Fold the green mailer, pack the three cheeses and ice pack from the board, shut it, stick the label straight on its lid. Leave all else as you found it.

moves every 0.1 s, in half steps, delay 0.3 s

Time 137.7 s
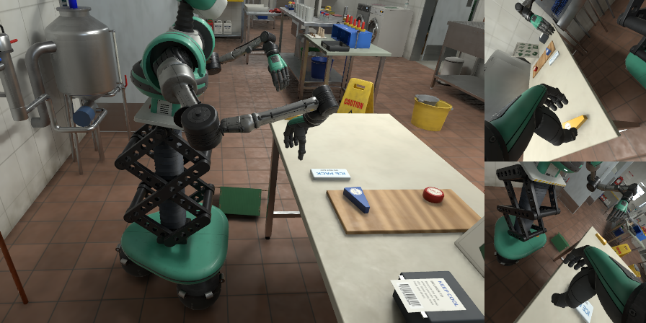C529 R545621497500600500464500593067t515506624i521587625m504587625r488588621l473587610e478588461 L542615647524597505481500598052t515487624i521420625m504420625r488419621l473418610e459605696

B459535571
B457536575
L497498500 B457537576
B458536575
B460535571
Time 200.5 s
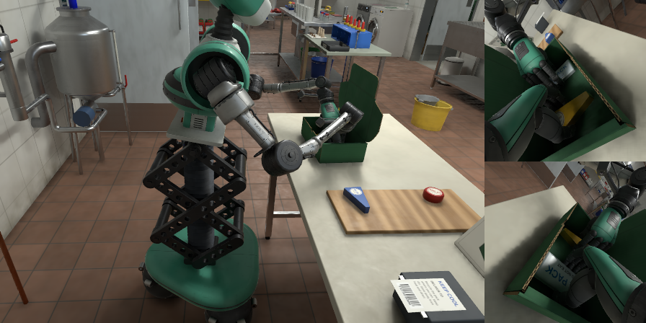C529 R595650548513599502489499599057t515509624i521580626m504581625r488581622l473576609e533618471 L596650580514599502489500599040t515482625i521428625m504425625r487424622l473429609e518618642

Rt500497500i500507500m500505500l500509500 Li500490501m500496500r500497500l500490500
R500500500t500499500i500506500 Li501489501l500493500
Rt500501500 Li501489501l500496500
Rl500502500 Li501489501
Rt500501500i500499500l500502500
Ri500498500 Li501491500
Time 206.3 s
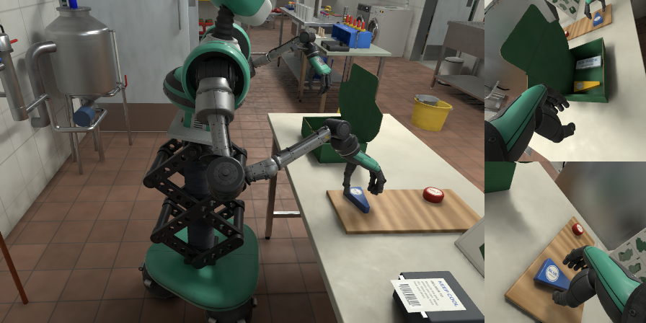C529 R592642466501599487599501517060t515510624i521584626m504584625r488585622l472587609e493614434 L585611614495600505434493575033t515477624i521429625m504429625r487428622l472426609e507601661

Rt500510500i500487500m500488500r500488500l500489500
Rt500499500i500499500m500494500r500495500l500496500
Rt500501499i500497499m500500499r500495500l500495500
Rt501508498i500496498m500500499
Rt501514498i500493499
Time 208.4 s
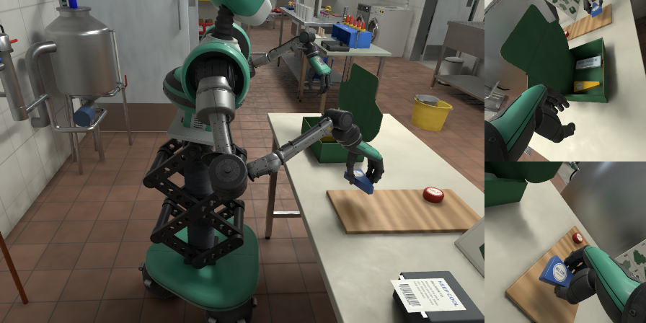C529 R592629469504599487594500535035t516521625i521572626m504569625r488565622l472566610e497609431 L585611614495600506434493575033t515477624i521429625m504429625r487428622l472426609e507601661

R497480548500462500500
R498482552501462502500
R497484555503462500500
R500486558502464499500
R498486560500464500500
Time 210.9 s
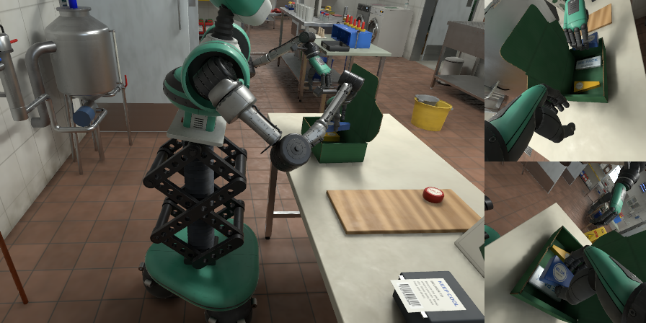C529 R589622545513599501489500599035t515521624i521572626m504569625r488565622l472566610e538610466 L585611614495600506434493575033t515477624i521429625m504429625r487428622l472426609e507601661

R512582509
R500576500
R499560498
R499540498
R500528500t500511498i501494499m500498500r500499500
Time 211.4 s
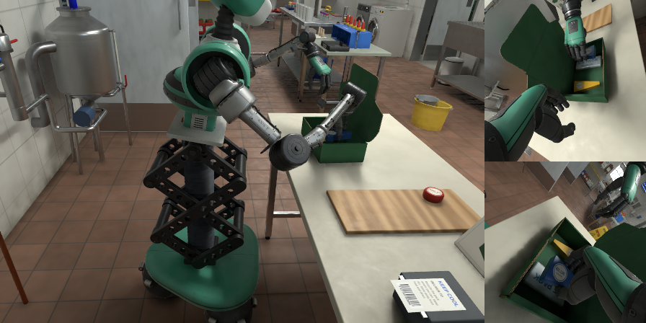C529 R594638549513599501488500599035t515521624i521572626m504569625r488565622l472566610e536614470 L585611614495600505434493575033t515477624i521429625m504429625r487428622l472426609e507601661

R500512500t500504500i500498500m500499500
Rt500499500i500501500m500501500r500501500l500501500
Rt500499500i499501500r500501500l500502500
Rt500498500i500502500m500502500r500502500l500503500
Rt500498500i500502500m500503500r500503500l500503500
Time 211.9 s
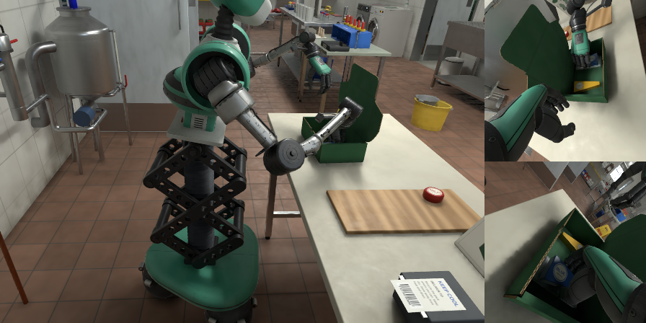C529 R594645549513599502488500599036t515520625i521572626m504569626r487566622l472566610e534616470 L585611614495600505434493575033t515477624i521429625m504429625r487428622l472426609e507601661

Rt500496500i500505500m500507500r500507500l500506500
Rt500498500i500503500r500510500l500511500
hold
Rt500501500
hold
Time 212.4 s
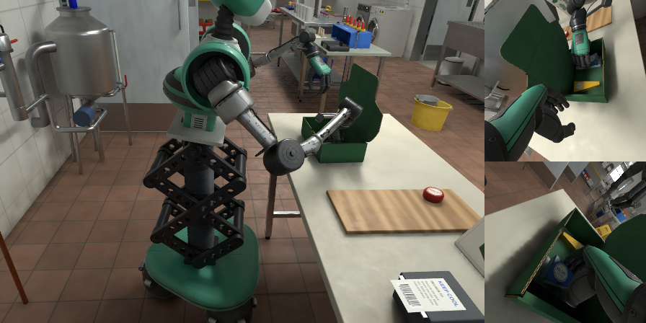C529 R593646549513599502488500599046t515516625i521577626m503576626r487573622l472574610e534616469 L585611614495600505434493575033t515477624i521429625m504429625r487428622l472426609e507601661

hold
R498474501
R497444500
R495412496
R490402490t500498500i500501500m501502500r500502500l500502500
R489420483500502500500t500493500i500507500m501507500r500507500l501505500
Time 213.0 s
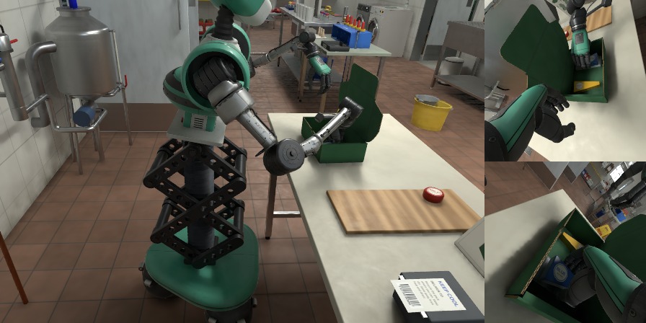C529 R593642549513599502488500599046t515517625i521577626m503577626r487578622l472579610e535615469 L585611614495600505434493575033t515477624i521429625m504429625r487428622l472426609e507601661

R490452475500506500500t500487500i500512500m500512500r500512500l501509500
R492474463500512500500t500487500i500512500m500512500r500512500l501510499
R493482455501518502500
R494486444501524502500l500505498
R496486435500530500500
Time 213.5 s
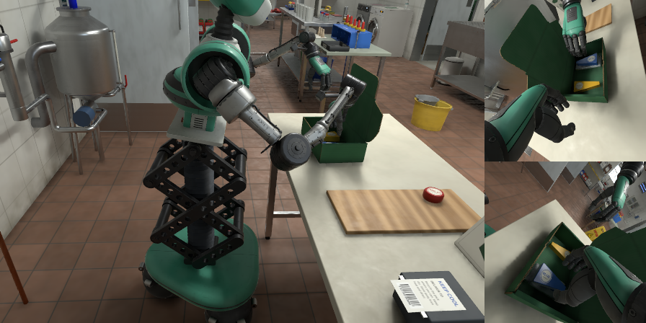C529 R591624544514599501491500600064t514507625i521586626m504586626r487587622l473588610e537611465 L585611614495600505434493575033t515477624i521429625m504429625r487428622l472426609e507601661

R497488427500536500500
R497490424498538501500e459506453
R497494424498538501500
R498494426498538501500
R501496426500536500500
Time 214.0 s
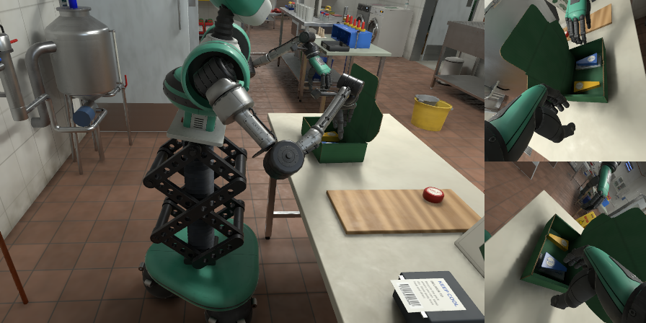C529 R590621528514599498517499599075t514501625i521591626m504592626r487592622l473594607e529612453 L585611614495600505434493575033t515477624i521429625m504429625r487428622l472426609e507601661

R507498427500534500500
R515500425500534500500
R527500424498536501500
R539500422498538501500
R547500421500538500500
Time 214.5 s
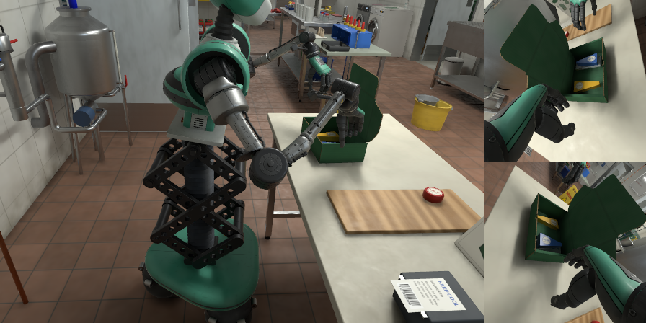C529 R591620509512599494548500588075t514501625i521591626m504592626r487592622l473594607e518611442 L585611614495600505434493575033t515477624i521429625m504429625r487428622l472426609e507601661

R557500423500538500500
R561500428499536498500
R562500437499532498500
R564500446499530498500
R573502454498528501500
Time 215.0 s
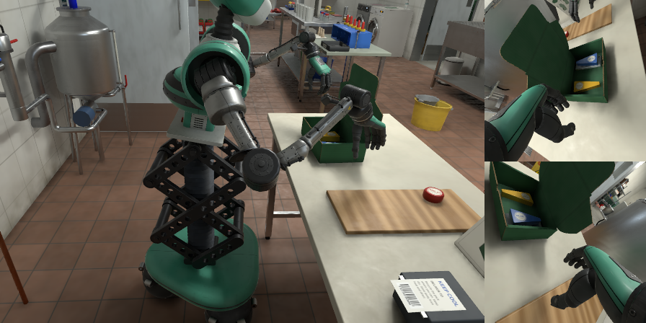C529 R602620488508599491574500567075t514501625i521591626m504592626r487592622l473594607e517608439 L585611614495600505434493575033t515477624i521429625m504429625r487428622l472426609e507601661

R583506461498526501500
R596512467499524498500
R604516471499522498500
R603518473499520498500
R597518478499518498500
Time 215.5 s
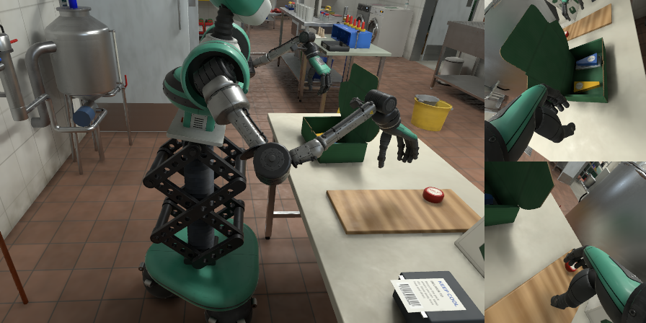C529 R621621475505599488589501546075t514501625i521591626m504592626r487592622l473594607e528605445 L585611614495600506434493575033t515477624i521429625m504429625r487428622l472426609e507601661

R579514485498514497500
R557510489498510497500
R529504495
R510500500
hold
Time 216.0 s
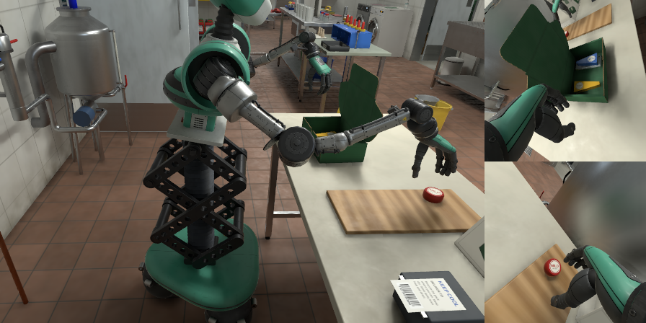C529 R645626469503599487595501530075t514501625i521591626m504592626r487592622l473594607e542598456 L585611614495600506434493575033t515477624i521429625m504429625r487428622l472426609e507601661

hold
R519524511
R537548519500502497500
R538562523
R528564516
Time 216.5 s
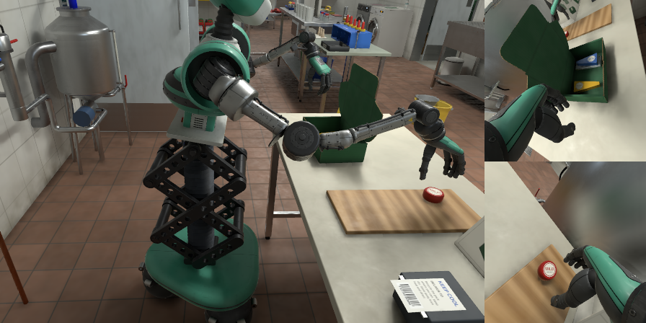C529 R648626468503599487596501529075t514501625i521591626m504592626r487592622l473594607e543597458 L585611614495600506434493575033t515477624i521429625m504429625r487428622l472426609e507601661

R515558509
R505550504t501501500m500497500r500498500l500492502
R500538500t501507500i500494500m500492500r500493500l500486502
R500526500t500510500i500491500m500488500r500489500l500484501
R500512500t500510500i500491500m500488500r500489500l500488500
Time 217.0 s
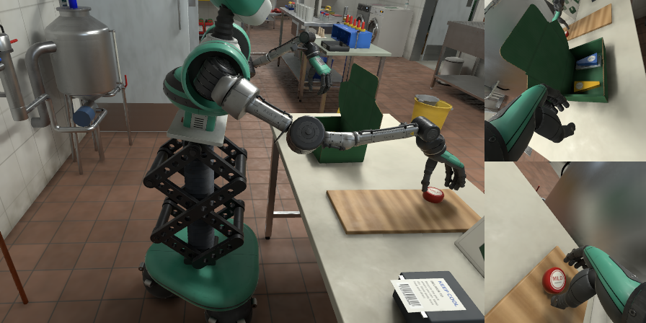C529 R655641473504599487596500529075t514501625i521591626m504592626r487592622l473594607e547597466 L585611614495600506434493575033t515477624i521429625m504429625r487428622l472426609e507601661

Rt500510500i500491500m500488500r500488500l500488500
Rt500510500i500489500m500487500r500488500l500495500
Rt500497499i500499499m500500499r500494500l500495500
Rt500504499i500500499m500499498r500499499l500505500
Rt500512499i500499499m500499498l500505500
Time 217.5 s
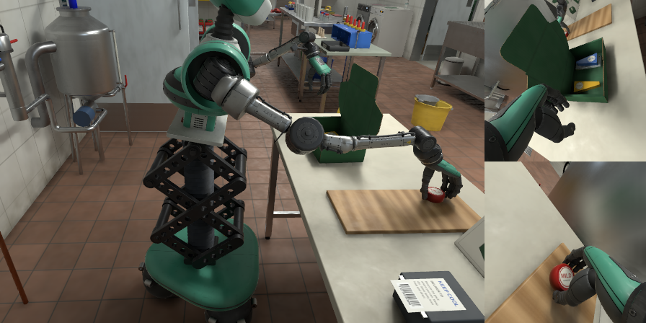C529 R655646473504599487596500529053t515511625i521580626m504578626r487576622l473571609e547598467 L585611614495600505434493575033t515477624i521429625m504429625r487428622l472426609e507601661

Rt500516499i500496500m500496499r500501500
Rt500513499i500494499
Rt500513499i500491499m500492499r500498500l500498500
hold
hold
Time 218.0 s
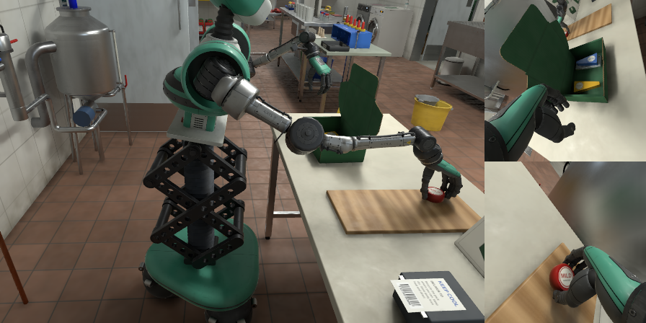C529 R655646473504599487596500529052t515512624i521580625m504579625r487573622l472575609e546598467 L585611614495600505434493575033t515477624i521429625m504429625r487428622l472426609e507601661

R500474500t500514499
R496448501
R476426498
R452426499
R427436501
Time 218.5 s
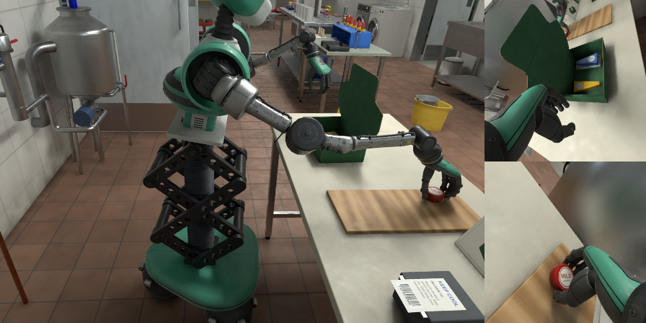C529 R655643473505599487596499529052t515511625i521579625m504577626r487571621l472573609e546597466 L585611614495600505434493575033t515477624i521429625m504429625r487428622l472426609e507601661

R412450504
R404462513501502502500
R404468526
R404474539
R404478549e456516469
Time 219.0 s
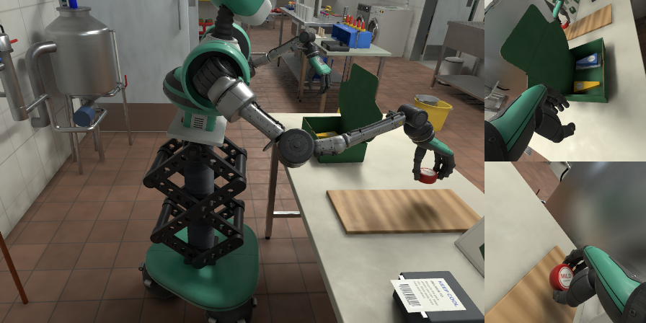C529 R639627473505599486596499528052t515511625i521579625m504577626r487571621l472573609e534605452 L585611614495600505434493575033t515477624i521429625m504429625r487428622l472426609e507601661

R406480558
R410482564
R420488567
R430492569
R439496572
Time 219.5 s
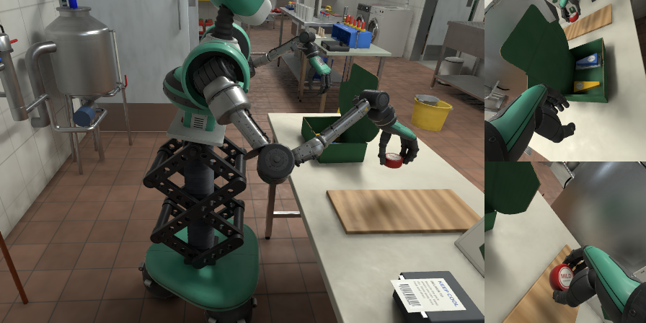C529 R615621485505599487596499528052t515511625i521579625m504577626r487571621l472573609e523610445 L585611614495600505434493575033t515477624i521429625m504429625r487428622l472426609e507601661

R447498576501502502500
R455500583
R461500591
R466500597
R470498602
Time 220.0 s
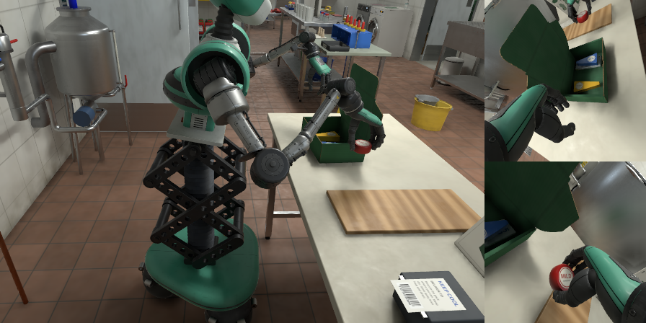C529 R598619503505599487596499527052t515511625i521579625m504577626r487571621l472573609e523614450 L585611614495600506434493575033t515477624i521429625m504429625r487428622l472426609e507601661

R473498602
R477500601
R481502606
R484502611e538492579
R486504612e545472569
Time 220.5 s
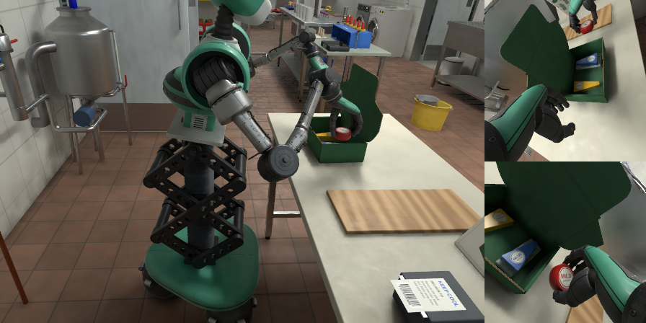C529 R590619528504599487596499526052t515511625i521579625m504577626r487571621l472573609e532617467 L585611614495600506434493575033t515477624i521429625m504429625r487428622l472426609e507601661

R487506608501502502500e550456555
R490506589e543454543
R492506565e529464531
R496502534e515482516
hold
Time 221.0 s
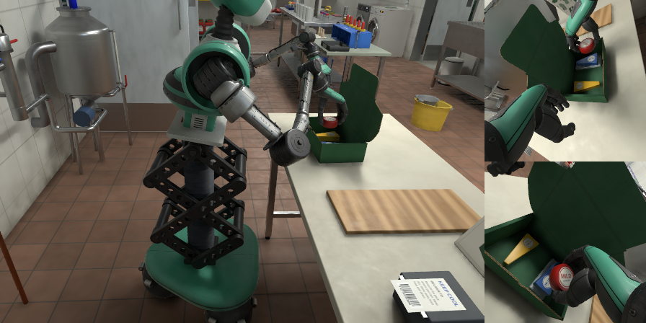C529 R586621556504599486597500526052t515511625i521579625m504577626r487571621l472573609e543610483 L585611614495600506434493575033t515477624i521429625m504429625r487428622l472426609e507601661

hold
hold
hold
hold
R527520512e512480499
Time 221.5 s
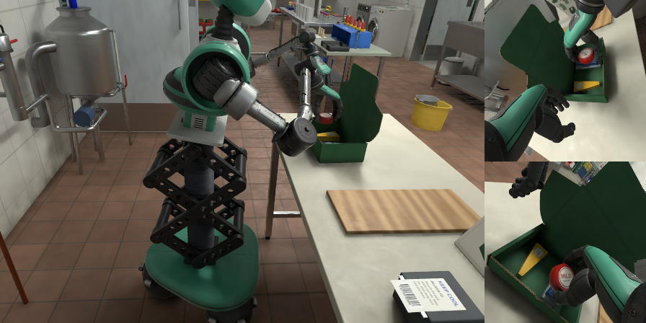C529 R586621562504599487597500525052t515511625i521579625m504577626r487571621l472573609e545607485 L585611614495600505434493575033t515477624i521429625m504429625r487428622l472426609e507601661

R550542525e513478507
R543562520e502496506
R520574510
R506580501
R499578498
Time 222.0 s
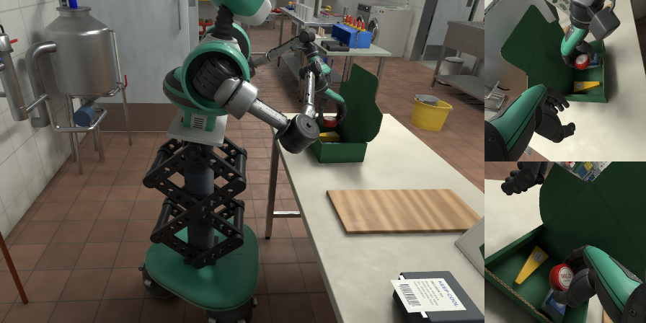C529 R593629566503599487597500526052t515511625i521579625m504577626r487571621l472573609e546605486 L585611614495600506434493575033t515477624i521429625m504429625r487428622l472426609e507601661

R499564498
R500548500
R501530502
R498520501499500498500t500511499i499495500m501495499
Rt500504500i500498500m500498500
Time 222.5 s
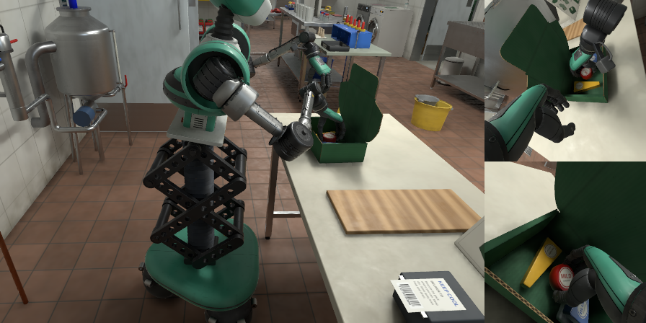C529 R593647566503599487597500525052t515511625i521579625m504577626r487571621l472573609e542611485 L585611614495600505434493575033t515477624i521429625m504429625r487428622l472426609e507601661

Rt500499500i500501500m500501500r500501500l500501500
Rt500498500m500501500r500502500l500502500
Rt500498500i500502500m500502500r500503500l500503500
Rt500498500i500502500m500502500r500503500l500503500
Rt500495500i500505500m500507500r500507500l500507500
Rt500498500r500512500l500512500
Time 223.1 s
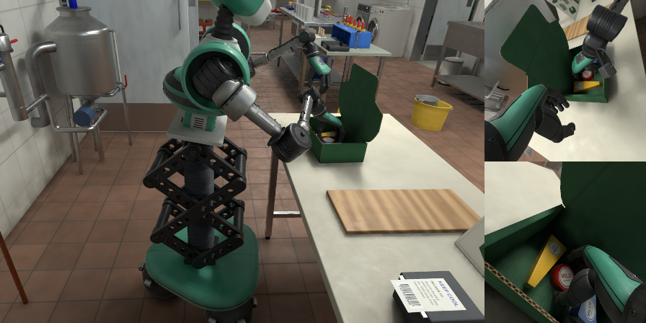C529 R593649566504599486597500525055t515509625i521580625m504579626r487572621l472574609e541612485 L585611614495600505434493575033t515477624i521429625m504429625r487428622l472426609e507601661

Rl501508500
Rt500502500m500501499l501503500
Rl500502500
hold
hold
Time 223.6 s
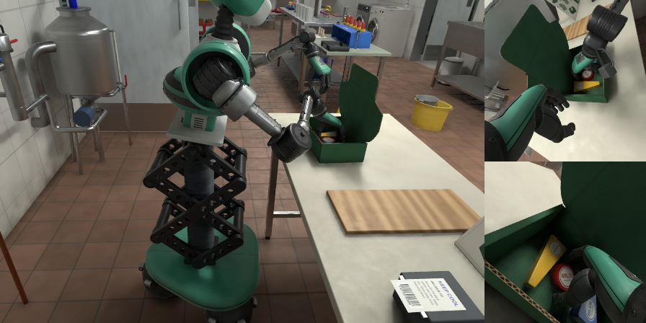C529 R593649566504599486597500525064t515506625i521585625m504586626r487585621l473586609e541612485 L585611614495600505434493575033t515477624i521429625m504429625r487428622l472426609e507601661

R500478500
R499454498
R496428498e520474500
R492414496
R491406492
R491414485501500502500t500502500i500497500m500497500r500497500l500498500
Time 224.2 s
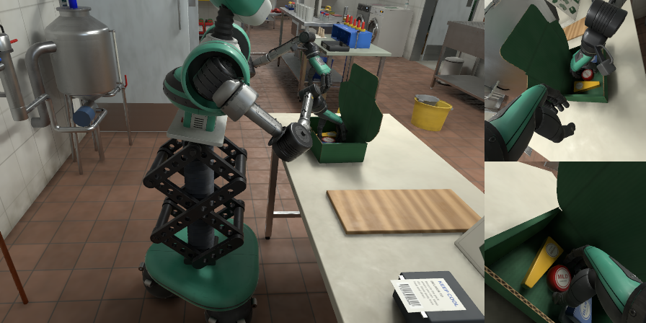C529 R593643566504599486597500525063t515508625i521585625m504586625r487586621l472588609e543610485 L585611614495600505434493575033t515477624i521429625m504429625r487428622l472426609e507601661

R496430468t500508500i500492500m500492500r500491500l500492500e516472478
R502446450504500505500t500511500i500488500m500488500r500488500l500489500e515464451
R508456428506500508500t500511500i500489500m500489500r500490500l500490500e505472431
R509460410509502508500t500503500i500495500m500495500r500495500l500497500e490486422
R510464401509502508500t500503500i500497500m500497500r500498500l500497500
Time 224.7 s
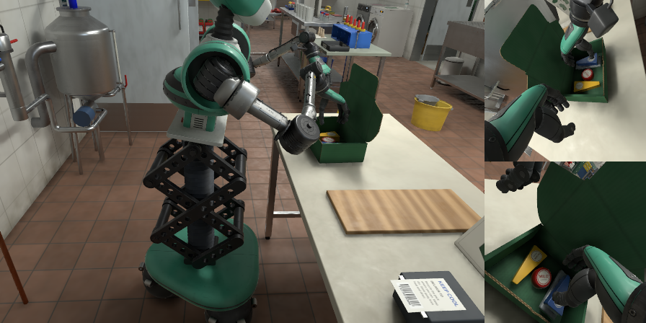C529 R591622561504599487597500526053t515512625i521580625m504580625r487580621l472582610e548602480 L585611614495600505434493575033t515477624i521429625m504429625r487428622l472426609e507601661

R511468400510500510500t500500499i500499500m501500500r500499500
R510472409509500508500t501509498i500495499m500497499
R507476424508500507500t500502500i501500500m500499500
R504484456t500506499i500497499m500499500
Rt500498501i500502501m500501501
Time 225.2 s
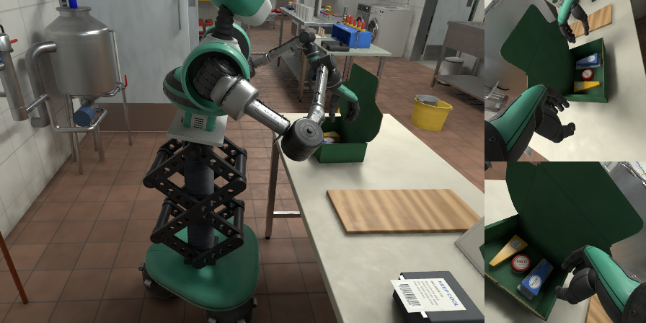C529 R594613538496600496597505525037t515520624i521571625m504572625r487572621l472574609e543600460 L585611614495600505434493575033t515477624i521429625m504429625r487428622l472426609e507601661

R500500500
hold
Rt500499500 B499500500
B490502503
B476504509
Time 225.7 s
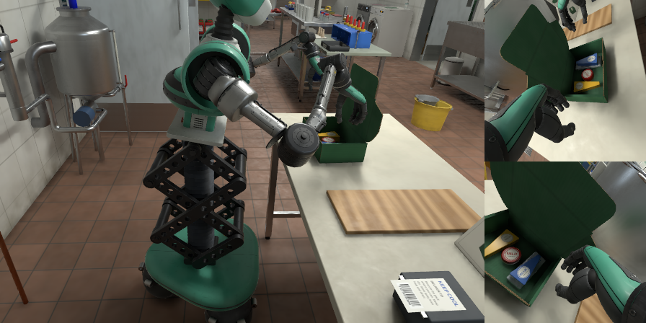C529 R594610530494600498597506525034t515523624i521571626m504572625r487572621l472574609e541600456 L585611614495600505434493575033t515477624i521429625m504429625r487428622l472426609e507601661

B462507515
B458507517
B465506515
B482503508
hold
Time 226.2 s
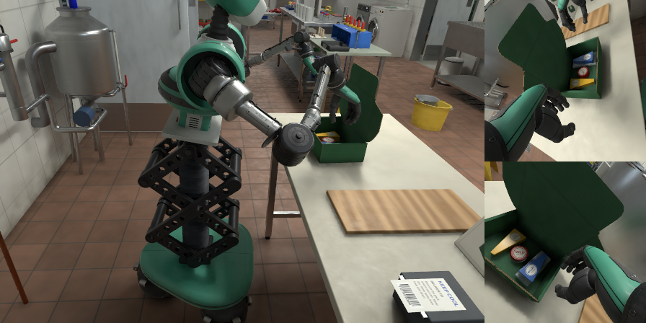C529 R585611536494600498596507528034t515522624i521571626m504572626r487572621l472574609e531600462 L573611620495600505432492573033t515477624i521429625m504429625r487428622l472426609e490601665

hold
hold
R496494501500500500500
R490492503
R496498501
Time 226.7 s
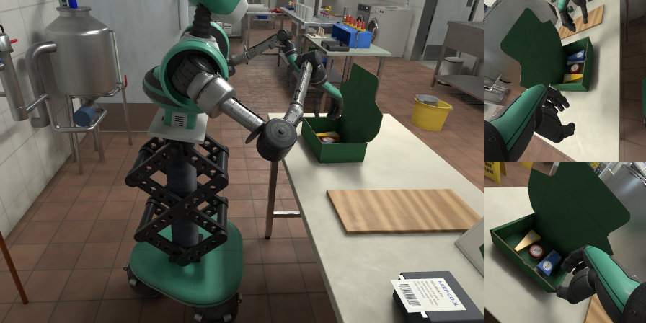C529 R579611539494600498595507530034t515522624i521571626m504572626r487572621l472574609e528600463 L565611623495600505430492571033t515477624i521429625m504429625r487428622l472426609e484601666

hold
hold
hold
hold
R511486489500502503500 L515486491501488502500
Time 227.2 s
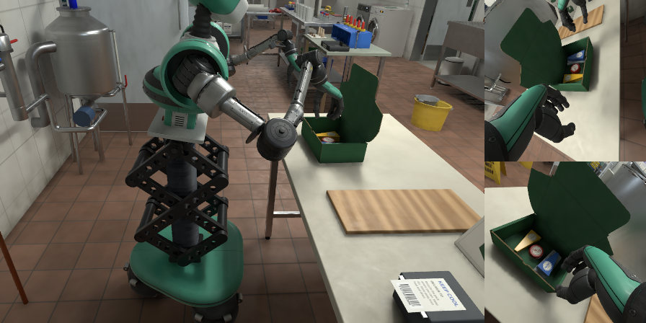C529 R578611540494600498595506530034t515522624i521571626m504572626r487572621l472574609e528600463 L564611623495600505430493571033t515477624i521429625m504429625r487428622l472426609e483601666

R524472476499502506500 L537472479504476505500
R534464466498504507500 L551460471505470506500
R538460461497504510500 L556458467503466508500
R538456458497504510500 L557456466503464508500
R538454458497504510500 L558454468506462508500
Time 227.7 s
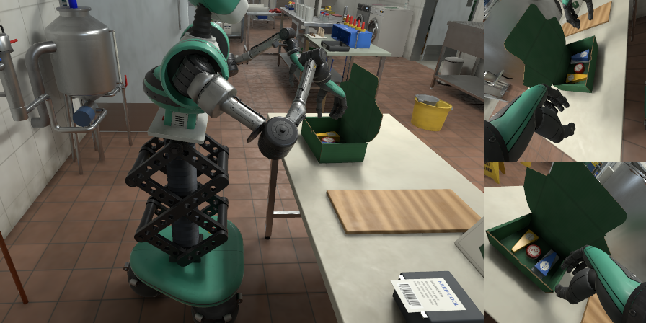C529 R581607537491600498595509529034t515522624i521571626m504572626r487572621l472574609e529597463 L568607620492599506423490564033t515477624i521429625m504429625r487428622l472426609e493599664

R539456459497504510500 L560454466506462508500e582462459
R542458463497504510500 L560456466505462506500e570446466
R544462469498504507500 L558462470503464508500e560444469
R544464476498506507500 L556468477502464506500e551446468
R545472486498506507500 L554476481501464504500e542454470
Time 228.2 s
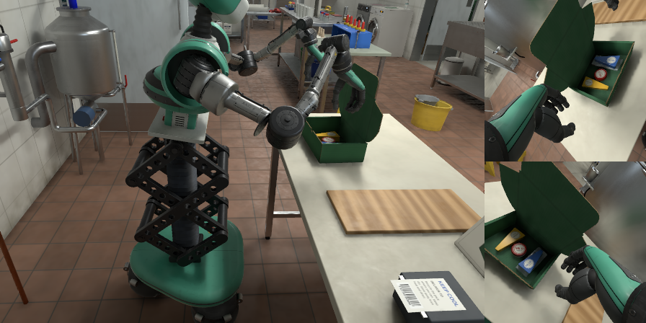C529 R591596526482598496595518525034t515522624i521571626m504572626r487572621l472574609e534588465 L583596612481598506408480535033t515477624i521429625m504429625r487428622l472426609e514590654

R546476495498506507500 L553478487500464503500e537462466
R550482507499508506500 L554484488497464502500
R558482516504510505500 L555486490492462503500
R560486522506512505500 L552488492492462503500
R558488526506512505500 L548490493492466503500
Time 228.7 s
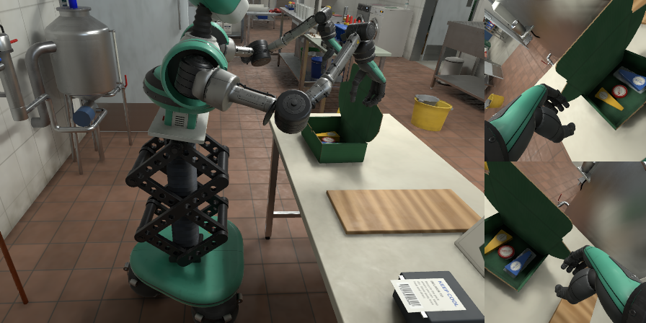C529 R602588522475597495595526520034t515522624i521571626m504572626r487572621l472574609e539578472 L597589606474597500403474504033t515477624i521429625m504429625r487428622l472426609e526579645

R546490523505510504500 L538492496494472502500
R533492517504508502500 L526494498496480501500
R517496509 L513496497497490500500
L503496498
hold
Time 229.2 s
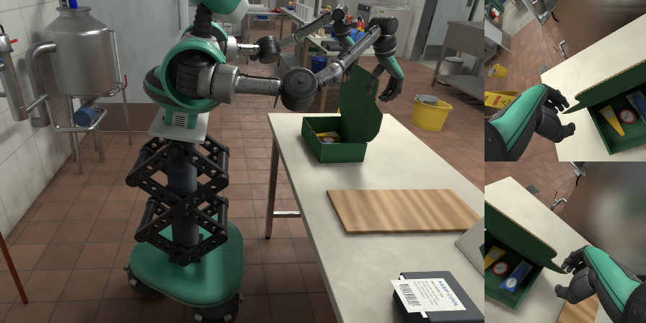C529 R616585528469595502594530512034t515522624i521571626m504572626r487572621l472574609e542568486 L609586604472595486408470477033t515477624i521429625m504429625r487428622l472426609e532574636

hold
hold
L500500500
R501498502
hold
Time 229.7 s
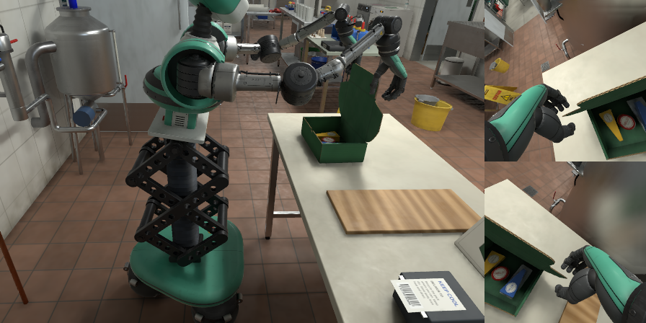C529 R618585528469595503595530511034t515522624i521571626m504572626r487572621l472574609e542567487 L611586604473595485408470475033t515477624i521429625m504429625r487428622l472426609e533574635

hold
hold
R498526507500500497500t500502500i500497500m500499500r500498500l500498500 L497526500500506497500t500499500i500501500r500502500l500502500
R496554511500502497500t500508498i500494498m500497499 L496554498502514496500t500492499i500505499m500502500
R497570512500502497500t500502500i500498499m500499500 L496568498500514497500t500499500i500501500m500501500
R499562511t500507499i500495499m500497499r500493500l500493500 L498562497502510499500t500493499i500504499m500503499r500505500l500506500
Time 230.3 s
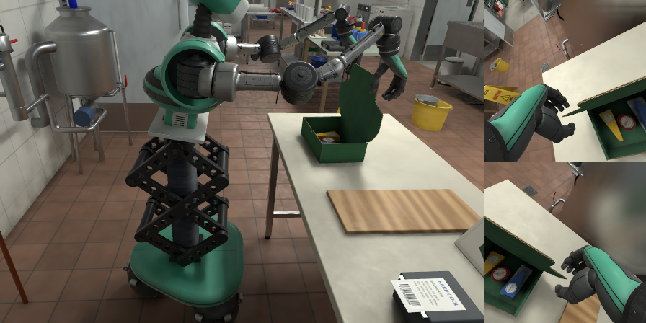C529 R618586529470595503595529511034t515522624i521571626m504571625r487572621l472574609e542568487 L610587604474595485407471476033t515477624i521429625m504429625r487429622l472427609e532575636

R500554510t500498501i500500501m500498500r500498500l500498500 L499552496t500501501i500501500m500502500r500503500l500502500
R501542504t500502501i500497501m500495500r500495500l500495500 L501542494t500498501i500504501m500504501r500505500l500505500
R501524502500502500500t500502501i500497501r500495500l500494500 L502522496499498498500t500498501i500503501m500504501r500505500l500505500
R500508500500504500500i500495500m500496500 L502508499499496498500t500496500i500505500m500505500r500505500
R498500501502508499500t500505500i500494500m500495500r500495500l500494500 L498498501497492500500t500495500i500507500m500506500r500506500l501506500
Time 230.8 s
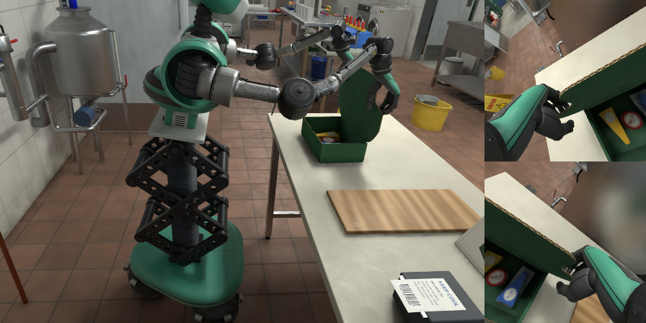C529 R617602532471596504595528511024t515527624i521566625m504567625r487566621l472569610e541579485 L610603603474596488406472483025t515472624i521433625m504432625r487434622l472431609e529583639

R497498500502512499500t500505500i500494500r500495500l500494500 L496500501498488501500t500495500m500506500r500506500l501506500
R496498498502516499500t500505500i500494500m500495500r500495500l501494500 L496500501500484500500t500496500i500506500m500506500r500506500l500506500
R496498498501518502500t500505500i500493500m500495500r500495500l501493500 L497498500500480500500t500495500i500507500m500506500r501500499l500505500
R496500498501520502500t500505500i500493499m500495500r500495500 L496498501499480498500t500495500i500507500m500506500l500505500
R496498501500522500500t500505500i500495499m500495500r500499500 L494498499497480500500t500495500i500506499m500506499l500505500
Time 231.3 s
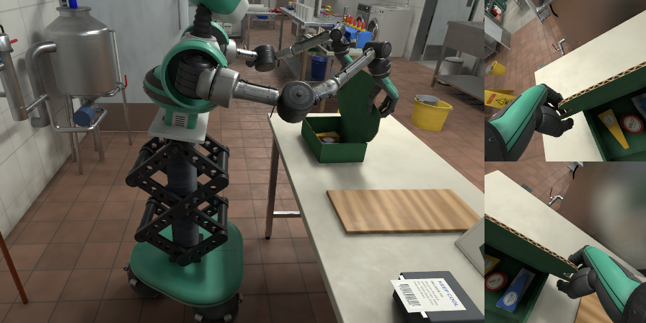C529 R617603532472596507596528503010t515534625i521557626m504560625r487558622l472558610e541580484 L610604603475596485407472475009t515466624i521442626m504441626r487442622l473441609e529584639

R494498499500524500500t500500499i500498499m500495500r500500499 L494500499498476501500t500495498i500504498m500503498l500506500e500498503
R493500500501526502500t500503499i500498499m500499500r501498499l500499499e499500496 L494500499498472501500t501486495i500507497m501504497r500501500l500503500
R493500500503530500500t501511497i499494498m500498499l500498499 L493500500500470500500t503479491i499510495m501506496l501502499
R493498500501534502500t502520494i499491497m500497498 L492500499500468500500t503479491l502503499
R490500500501538502500t503524491i499488495m500495497r500497499 L492500496498464501500i499511496r500502499
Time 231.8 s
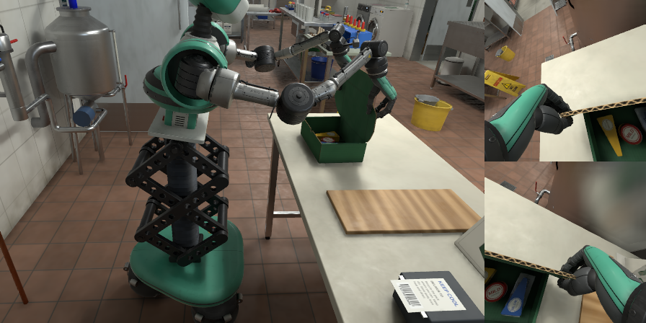C529 R616603532474596513594528483003t515536625i521552625m504555626r487556622l473553610e541581484 L609604603479595479414472457001t515463624i521448625m504445625r488440621l471447610e528585639

R490500500501538502500t503522491r500496498 L493500498498462501500m500506498l502502499
R491500502501540502500m501494497l501498499e500494500 L490500497498460501500l502502499
R490500503501540502500e502488499 L489500496498460501500t502480492
R488500501501540502500e501494502 L489500496497462500500e503496498
R487500503503540500500e501496502 L489500496499464498500e502488503
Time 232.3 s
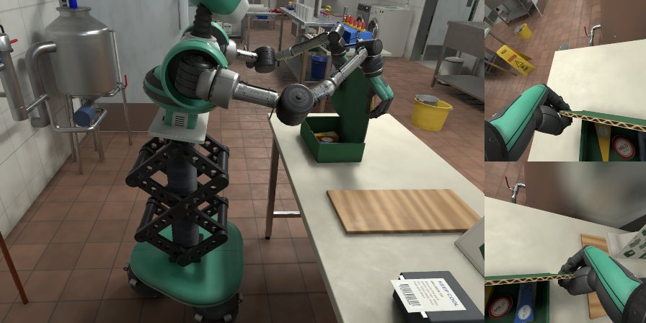C529 R615603532479595522584529454000t515539624i521552625m504555625r487555621l472553609e541581484 L608604602487595473432471433000t515462624i521449626m504446625r488443620l472447609e529586637

R487502503502540499500e500494497 L488502497498464497500e500486507
R485502504503538498500e500498497 L485502494496462495500e499488508
R484502505505538496500 L484504492496462495500e497486512
R484504505506538495500 L484504492495462494500e497484512
R482504506506538495500 L484506492494462492500e495486514
